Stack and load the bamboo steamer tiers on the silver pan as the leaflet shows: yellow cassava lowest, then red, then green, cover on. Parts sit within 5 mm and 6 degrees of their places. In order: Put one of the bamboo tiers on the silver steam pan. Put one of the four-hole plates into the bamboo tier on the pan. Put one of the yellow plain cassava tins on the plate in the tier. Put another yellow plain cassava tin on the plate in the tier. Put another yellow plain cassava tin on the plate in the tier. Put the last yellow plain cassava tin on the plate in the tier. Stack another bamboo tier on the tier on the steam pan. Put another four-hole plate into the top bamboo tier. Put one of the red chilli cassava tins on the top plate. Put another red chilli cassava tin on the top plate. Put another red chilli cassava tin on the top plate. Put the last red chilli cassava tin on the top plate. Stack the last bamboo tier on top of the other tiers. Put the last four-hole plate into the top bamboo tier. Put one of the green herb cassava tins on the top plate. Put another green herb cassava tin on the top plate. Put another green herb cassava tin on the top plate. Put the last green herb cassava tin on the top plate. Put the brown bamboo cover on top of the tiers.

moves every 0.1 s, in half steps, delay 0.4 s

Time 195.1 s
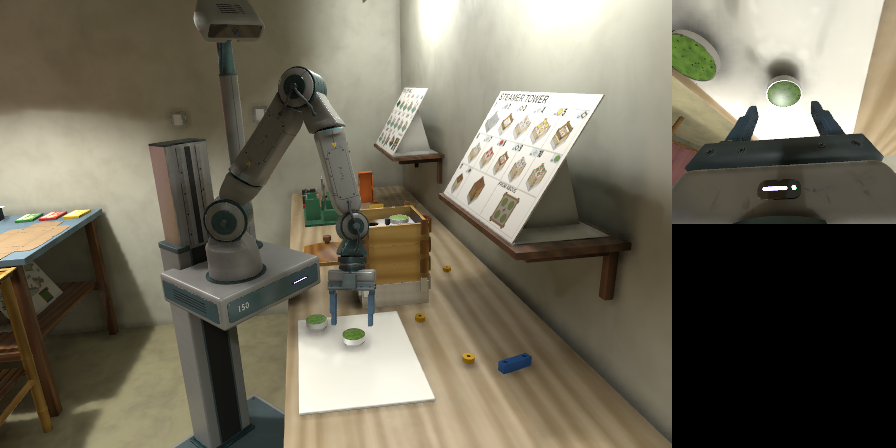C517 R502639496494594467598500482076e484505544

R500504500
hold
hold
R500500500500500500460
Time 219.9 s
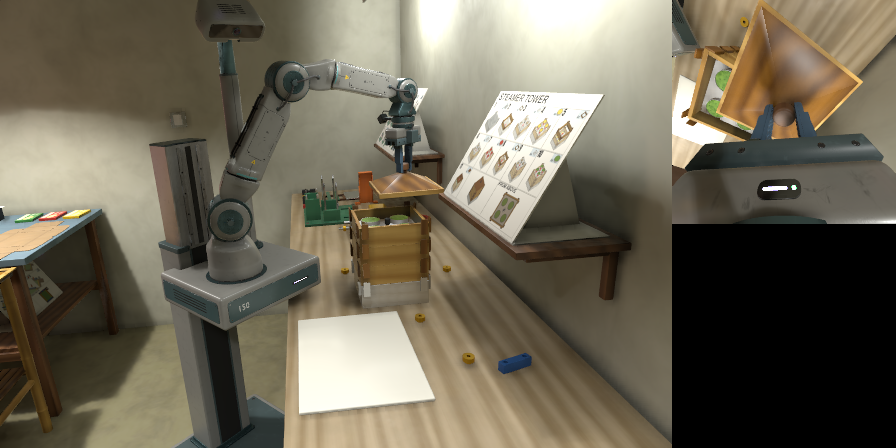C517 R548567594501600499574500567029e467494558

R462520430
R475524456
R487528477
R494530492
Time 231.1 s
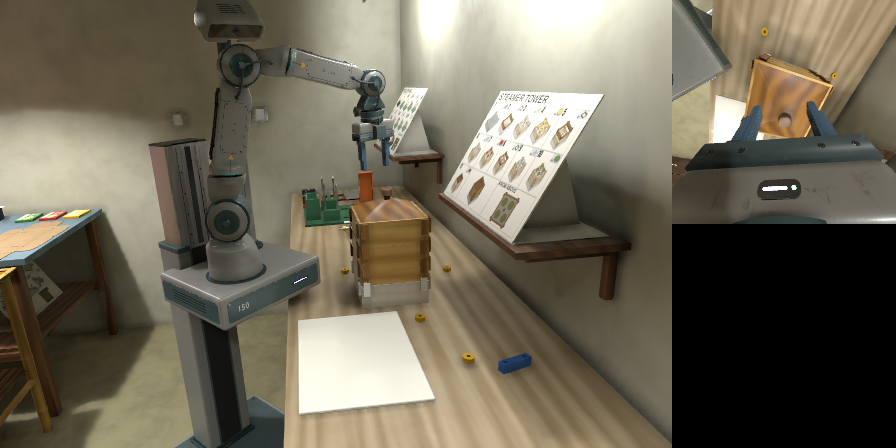C517 R524558585503600503589496546064e441486551

R491502514
hold
hold
hold
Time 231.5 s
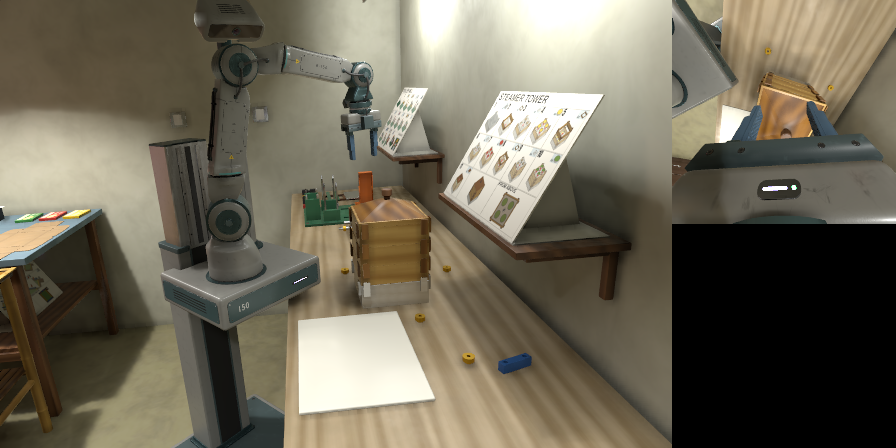C517 R519554596503600503589496546064e440485553

hold
hold
hold
hold
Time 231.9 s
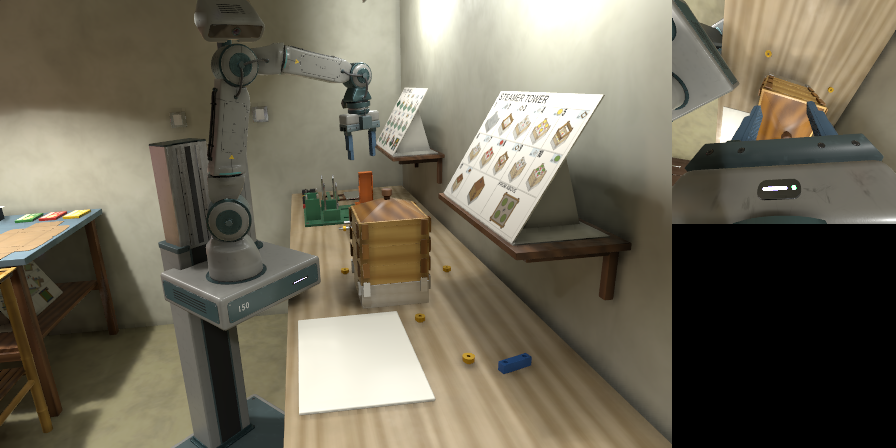C517 R519555597503600504589496546064e440485553

hold
hold
hold
hold
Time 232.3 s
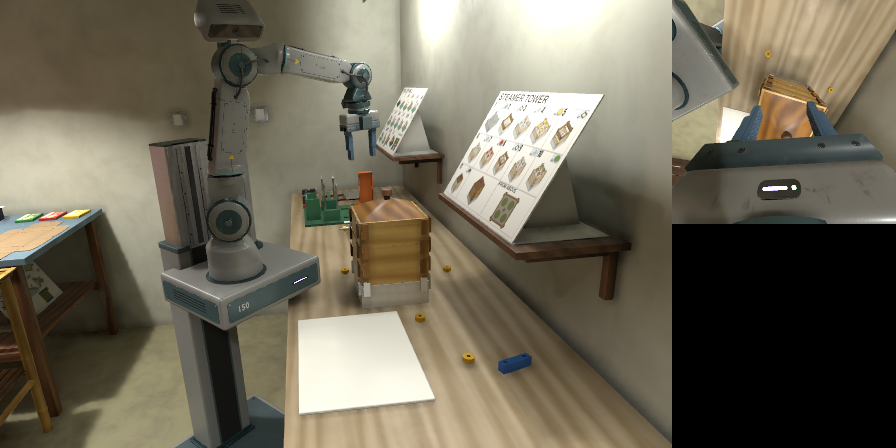C517 R519555597503600504589496546064e440485553

hold
hold
hold
hold
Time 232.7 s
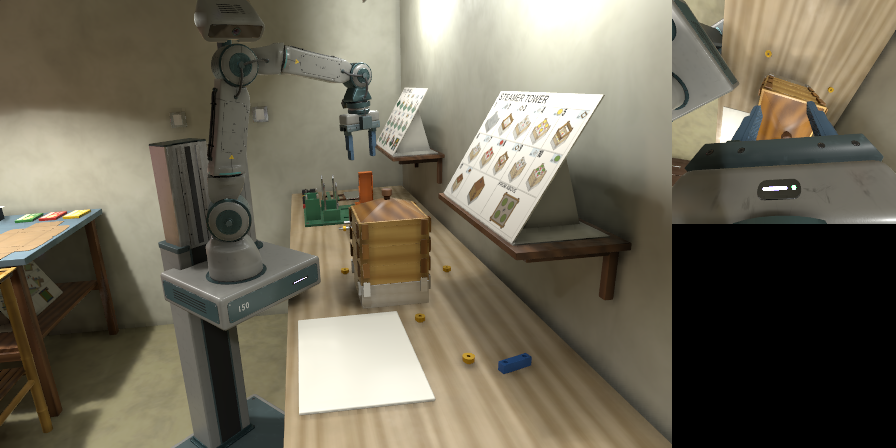C517 R519555597503600504589496546064e440485553

done
